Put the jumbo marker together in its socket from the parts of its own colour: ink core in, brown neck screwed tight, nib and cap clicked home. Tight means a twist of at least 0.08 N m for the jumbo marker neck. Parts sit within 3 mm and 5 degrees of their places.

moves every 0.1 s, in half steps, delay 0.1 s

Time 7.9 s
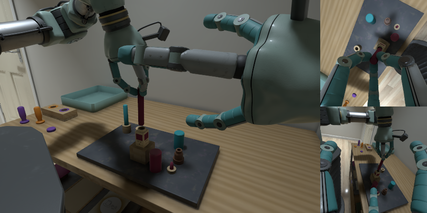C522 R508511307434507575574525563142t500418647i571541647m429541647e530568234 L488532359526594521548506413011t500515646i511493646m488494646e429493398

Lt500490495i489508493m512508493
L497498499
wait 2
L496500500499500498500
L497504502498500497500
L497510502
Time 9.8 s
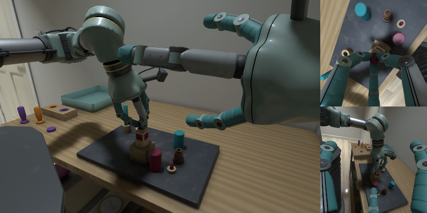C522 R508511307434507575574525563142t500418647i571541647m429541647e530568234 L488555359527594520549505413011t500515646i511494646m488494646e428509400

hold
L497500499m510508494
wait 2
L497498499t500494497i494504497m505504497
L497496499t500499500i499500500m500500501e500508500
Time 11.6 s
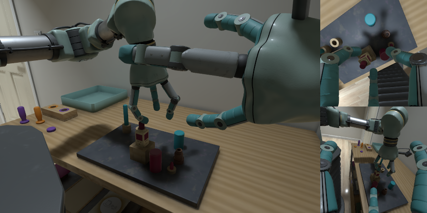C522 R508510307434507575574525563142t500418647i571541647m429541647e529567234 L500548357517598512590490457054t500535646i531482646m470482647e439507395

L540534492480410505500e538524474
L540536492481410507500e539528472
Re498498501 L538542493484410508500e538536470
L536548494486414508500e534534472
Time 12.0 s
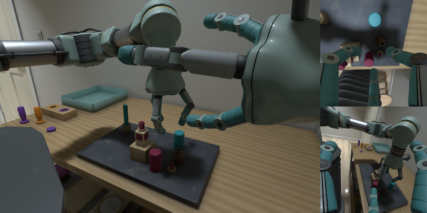C522 R508511307434507575574525563142t500418647i571541647m429541647e530568234 L507555355508599506599491511055t500535646i531482646m470482647e446511391

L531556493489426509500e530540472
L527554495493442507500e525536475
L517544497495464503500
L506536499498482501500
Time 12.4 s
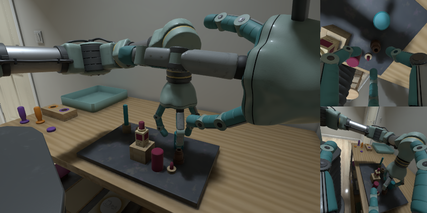C522 R508510307434507575574525563142t500418647i571541647m429541647e530567234 L513564354501600501584499555055t500535646i531482646m470482647e451517386

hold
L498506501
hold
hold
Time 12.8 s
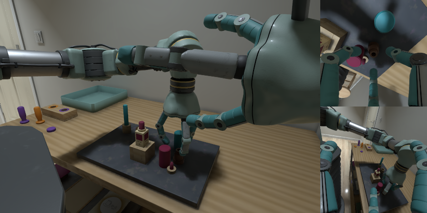C522 R508511307434507575574525563142t500418647i571541647m429541647e530568234 L514569354500600500579500562055t500535646i531482646m470482647e452520385

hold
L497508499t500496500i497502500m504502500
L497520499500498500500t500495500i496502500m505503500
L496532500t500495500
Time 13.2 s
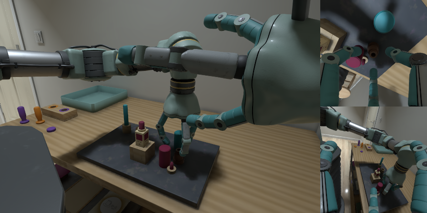C522 R508511307434507575574525563142t500418647i571541647m429541647e530568234 L514570354500600500579500561051t500533646i529483646m471483647e452521385

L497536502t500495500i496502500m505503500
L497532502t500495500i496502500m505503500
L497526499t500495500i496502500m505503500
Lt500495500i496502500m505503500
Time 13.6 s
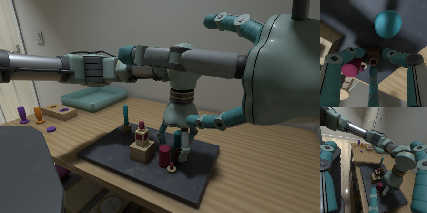C522 R508511307434507575574525563142t500418647i571541647m429541647e530568234 L514576354500600500578500562039t500527646i525486646m477487647e451525384

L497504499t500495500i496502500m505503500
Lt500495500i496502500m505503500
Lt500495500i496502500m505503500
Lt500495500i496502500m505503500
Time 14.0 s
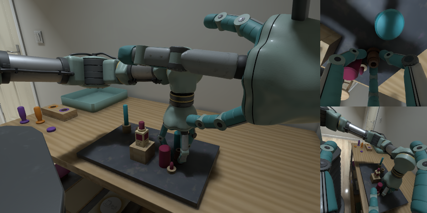C522 R508511307434507575574525563142t500418647i571541647m429541647e530568234 L514577354500600500578500562027t500520646i520488646m483490647e451526384

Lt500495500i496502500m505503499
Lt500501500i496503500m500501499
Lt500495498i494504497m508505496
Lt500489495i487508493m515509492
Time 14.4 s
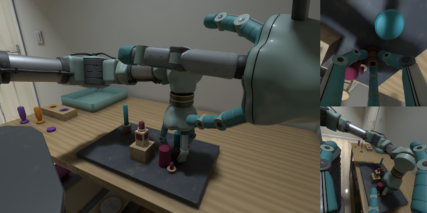C522 R508511307434507575574525563142t500418647i571541647m429541647e530568234 L514577354500600500578500562022t500519647i518490647m485491647e451526384

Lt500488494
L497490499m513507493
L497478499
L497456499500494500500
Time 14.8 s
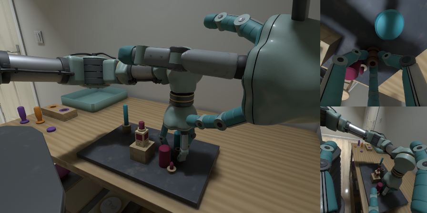C522 R508511307434507575574525563142t500418647i571541647m429541647e530568234 L514577354500600500578500562019t500517646i517490646m487492646e451526384

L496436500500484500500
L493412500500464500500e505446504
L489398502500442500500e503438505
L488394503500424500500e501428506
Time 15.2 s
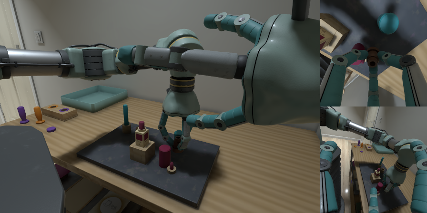C522 R508510307434507575574525563142t500418647i571541647m429541647e530568234 L514566354500600500570500572019t500517646i517490646m487492646e452520385

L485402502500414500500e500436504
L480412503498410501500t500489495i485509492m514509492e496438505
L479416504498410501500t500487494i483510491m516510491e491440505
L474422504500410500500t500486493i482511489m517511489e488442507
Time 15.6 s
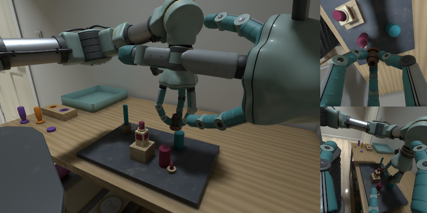C522 R508510307434507575574525563142t500418647i571541647m429541647e530568234 L512549355500600500526500597019t500517646i517490646m487492646e451508386

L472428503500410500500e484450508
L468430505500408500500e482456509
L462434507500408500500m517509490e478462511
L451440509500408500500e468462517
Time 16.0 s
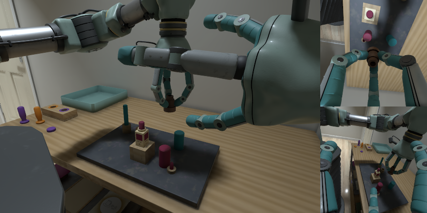C522 R508511307434507575574525563142t500418647i571541647m429541647e530568234 L507537356500600500472500596018t500517646i517490646m487493646e448499388

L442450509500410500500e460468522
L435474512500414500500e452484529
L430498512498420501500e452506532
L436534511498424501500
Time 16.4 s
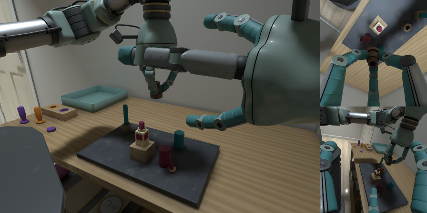C522 R508511307434507575574525563142t500418647i571541647m429541647e530568234 L498530357500600500427500569018t500517646i517490646m487493646e442493391

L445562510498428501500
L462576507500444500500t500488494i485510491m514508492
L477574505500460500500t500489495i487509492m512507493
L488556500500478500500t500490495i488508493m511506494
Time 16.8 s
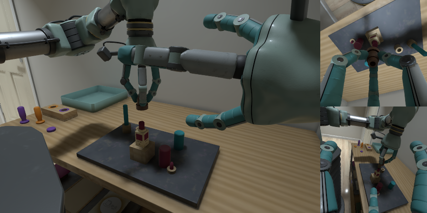C522 R508511307434507575574525563142t500418647i571541647m429541647e530568234 L489541359500600500406500533019t500517646i517490646m487492646e434505397

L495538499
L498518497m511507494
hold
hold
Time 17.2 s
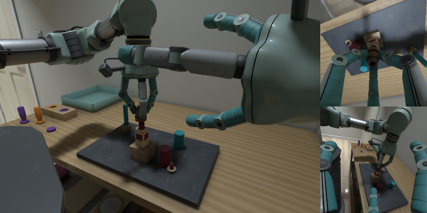C522 R508510307434507575574525563142t500418647i571541647m429541647e530568234 L488547359500600500404500529019t500517646i518490646m487492646e434509398

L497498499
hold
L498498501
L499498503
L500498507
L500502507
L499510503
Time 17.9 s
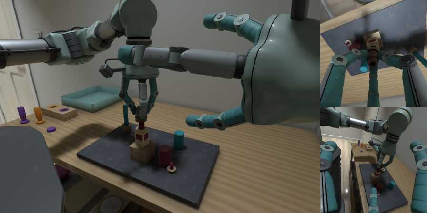C522 R508511307434507575574525563142t500418647i571541647m429541647e530568234 L488547360500600500404500529019t500517646i518490646m487492646e434509398

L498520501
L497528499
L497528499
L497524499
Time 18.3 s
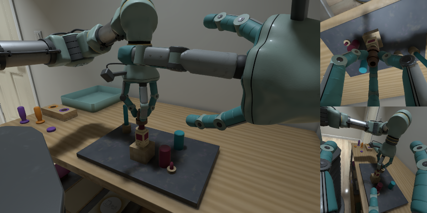C522 R508511307434507575574525563142t500418647i571541647m429541647e530568234 L489551360500600500404500529019t500517646i518490646m487492646e433513398

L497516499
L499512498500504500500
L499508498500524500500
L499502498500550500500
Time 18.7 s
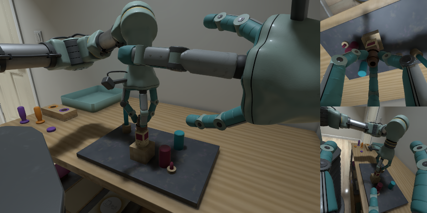C522 R508511307434507575574525563142t500418647i571541647m429541647e530568234 L489554360500600500404500529019t500517646i518490646m487492646e433514398

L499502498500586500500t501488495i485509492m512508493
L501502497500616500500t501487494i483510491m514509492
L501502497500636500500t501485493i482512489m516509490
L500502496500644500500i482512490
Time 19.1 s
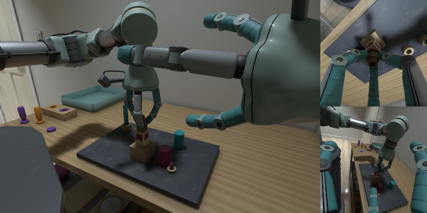C522 R508510307434507575574525563142t500418647i571541647m429541647e530568234 L489554360500600500425500566019t500517646i517490646m487493646e432511398

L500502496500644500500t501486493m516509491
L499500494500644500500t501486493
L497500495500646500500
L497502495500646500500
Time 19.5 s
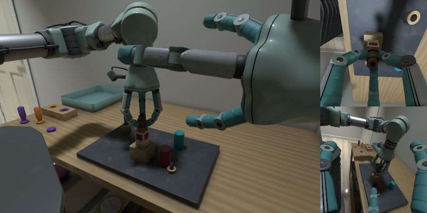C522 R508511307434507575574525563142t500418647i571541647m429541647e530568234 L489554359500600500500500600018t500517646i517490645m487493646e432504399

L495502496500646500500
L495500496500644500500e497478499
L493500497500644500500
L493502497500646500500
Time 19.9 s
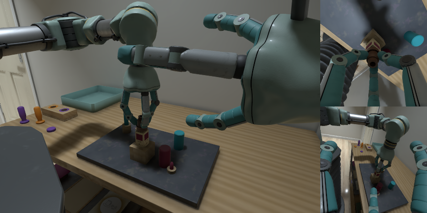C522 R508510307434507575574525563142t500418647i571541647m429541647e530568234 L489554359500600500576500565018t500517646i517490645m487493646e431498398

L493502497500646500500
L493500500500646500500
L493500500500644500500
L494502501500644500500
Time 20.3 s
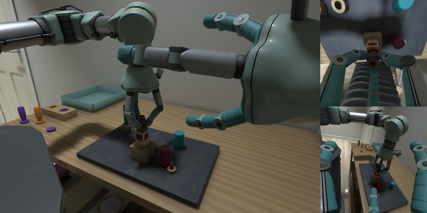C522 R508511307434507575574525563142t500418647i571541647m429541647e530568234 L488554359500600500597500475018t500517646i517490645m487493646e430492398

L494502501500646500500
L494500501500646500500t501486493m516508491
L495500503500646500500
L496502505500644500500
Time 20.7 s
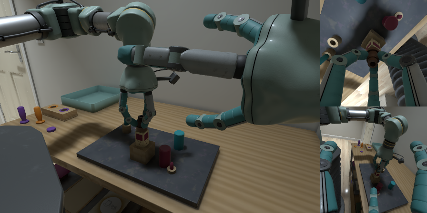C522 R508510307434507575574525563142t500418647i571541647m429541647e530568234 L488554359500600500554500416018t500517646i517490645m487493646e429489398

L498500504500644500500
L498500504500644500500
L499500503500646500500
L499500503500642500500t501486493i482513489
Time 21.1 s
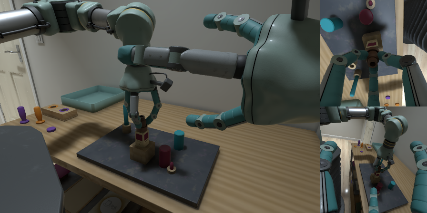C522 R508510307434507575574525563142t500418647i571541647m429541647e530568234 L488554359500600500472500404018t500517646i517490645m487493646e428485397

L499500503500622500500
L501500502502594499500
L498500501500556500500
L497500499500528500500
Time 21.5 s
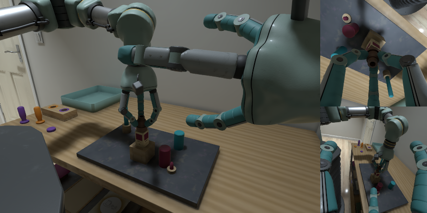C522 R508511307434507575574525563142t500418647i571541647m429541647e530568234 L488554360500600500414500449018t500517646i518490645m487493646e428482396

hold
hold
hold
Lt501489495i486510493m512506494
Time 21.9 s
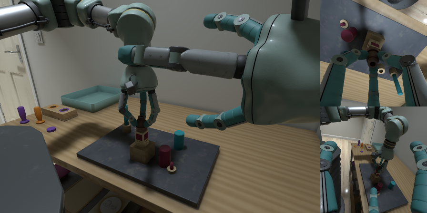C522 R508511307434507575574525563142t500418647i571541647m429541647e530568234 L488554360500600499409500460018t500517646i518490645m487493646e428482396

L499498498500496500500t500496498i495503498m504502498
L499498498500476500500t500501500i501500500m499500500
L499498498500450500500t500502500i502499500m498499500
L497498499500414500500t500503500i502499500m497499500
L497498499500386500500t500504500i503498500m497498500
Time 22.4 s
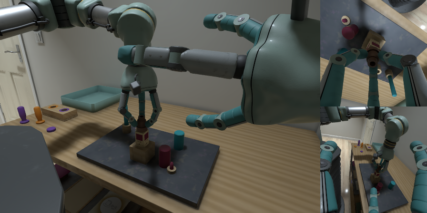C522 R508511307434507575574525563142t500418647i571541647m429541647e530568234 L488554360500600499417500444023t500519646i520489646m486491646e428482396

L497498499500368500500
L499498498500362500500i500499500m495497500
L499496498500360500500t500502500i499500500
L499498498500358500500m496498500
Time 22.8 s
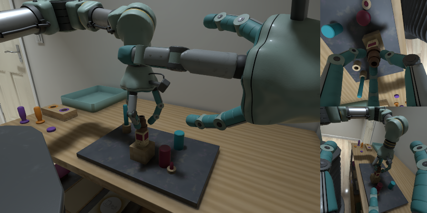C522 R508511307434507575574525563142t500418647i571541647m429541647e530568234 L488555360500600500479500402030t500523646i522488646m482489646e428485397

L499496498500358500500
L497498499500360500500
L497496499500360500500t500501501
L497496499500360500500e505532504
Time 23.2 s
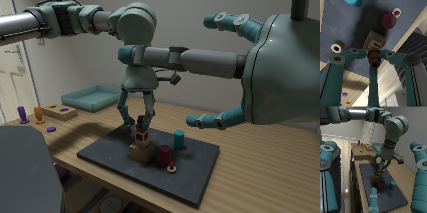C522 R508511307434507575574525563142t500418647i571541647m429541647e530568234 L488554360500600500559500419033t500524646i521488646m479487646e429488397

L499498498500360500500
L499498498500360500500
L499498498500360500500
L496496498500360500500
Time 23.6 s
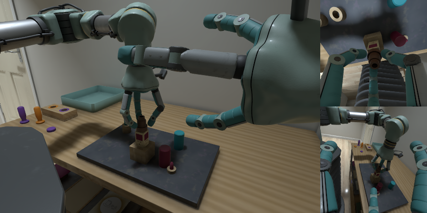C522 R508511307434507575574525563142t500418647i571541647m429541647e530568235 L488554360500600500599500490033t500525647i521488646m479487646e429493398

L496498498500360500500
L499496498500360500500i501499501
L499498498500360500500
L499498498500360500500
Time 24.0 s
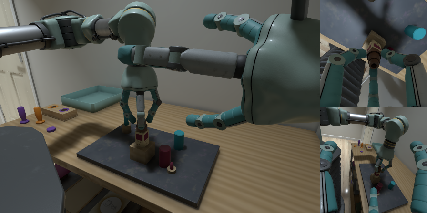C522 R508510307434507575574525563142t500418647i571541647m429541647e530568235 L488554360500600500574500567034t500525647i522488646m479487646e430498399

L497498499500360500500
L499496498500360500500
L498496497500360500500
L498498497500360500500
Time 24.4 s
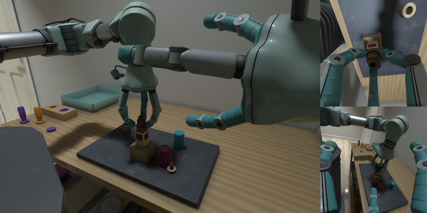C522 R508511307434507575574525563142t500418647i571541647m429541647e530568235 L488554360500600500500500600034t500525647i522487647m479487646e430503399

L498498497500360500500
L497498499500364500500
Re500498500 L497498499500382500500e509538495
L497498499500408500500
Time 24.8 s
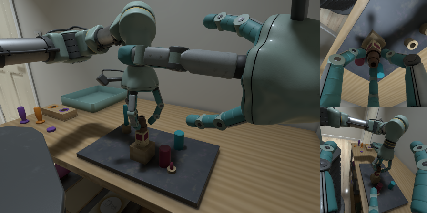C522 R508511307434507575574525563142t500418647i571541647m429541647e530568235 L488554359500600500427500568034t500525647i522487647m479487646e432509399

L499498498500446500500
L499498498500474500500
hold
hold
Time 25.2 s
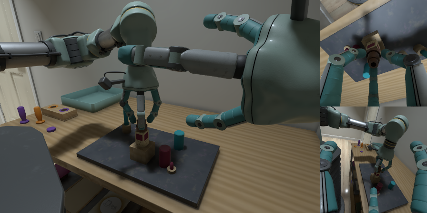C522 R508511307434507575574525563142t500418647i571541647m429541647e530568234 L488554359500600500409500541034t500525647i522487647m479487646e433513398

L497496499
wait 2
L497498499t500494500i495503500m506504501
L497500499m508505501
Lt500494500i495503500m504503500
L497500499500504500500t500494499i495503499m505503499
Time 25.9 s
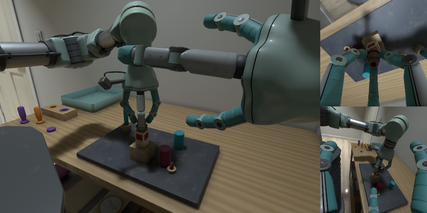C522 R508511307434507575574525563142t500418647i571541647m429541647e530568234 L488554359500600500409500541026t500521647i519489647m483490647e433513398

L497500499500524500500t500498499i498501499
L497498499500550500500t500494497i492505496m510506495
L497498499500586500500t500488494i485509491m517510490
L497498499500616500500t500484492i481512488m521512487
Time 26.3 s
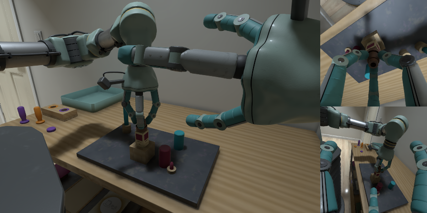C522 R508511307434507575574525563142t500418647i571541647m429541647e530568234 L488554359500600500414500551021t500518647i516490647m485491647e432512398

L499498498500634500500
L499498498500640500500t500484492i480511489m522512487
L497498499500642500500i480511488m522513486
L497498499500642500500
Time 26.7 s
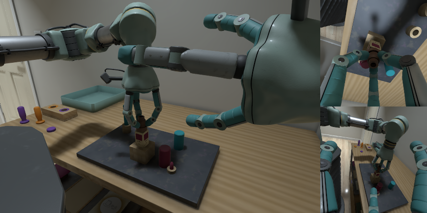C522 R508511307434507575574525563142t500418647i571541647m429541647e530568234 L488554359500600500471500596018t500517646i515491646m486492646e431506399

L497498499500642500500
L497496499500642500500
L497496499500642500500
L497496499500640500500
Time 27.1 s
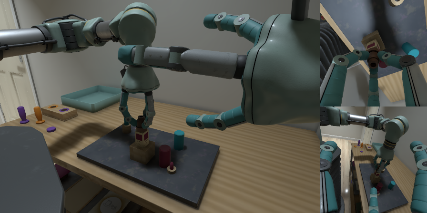C522 R508511307434507575574525563142t500418647i571541647m429541647e530568234 L488555359500600500552500585018t500517646i515491646m486492646e430500399

L497498499500640500500
L497498499500642500500
L497498499500642500500
L498496501500642500500
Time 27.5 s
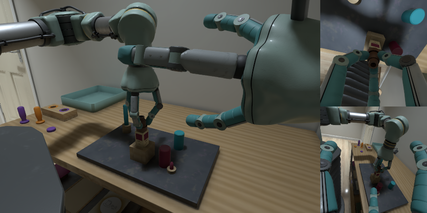C522 R508511307434507575574525563142t500418647i571541647m429541647e530568234 L488555359500600500598500518018t500517646i515491646m486492646e430494398

L498496501500642500500
L497496499500642500500
L497498499499642498500
L499498498499642498500
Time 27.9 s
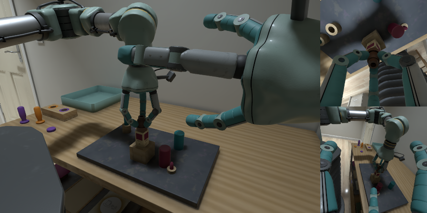C522 R508511307434507575574525563142t500418647i571541647m429541647e530568234 L488555359499600500579500438018t500517646i515491646m486492646e430489397

L499498498500642500500
L499498498502642499500
L497498499500642500500
L497496499500642500500
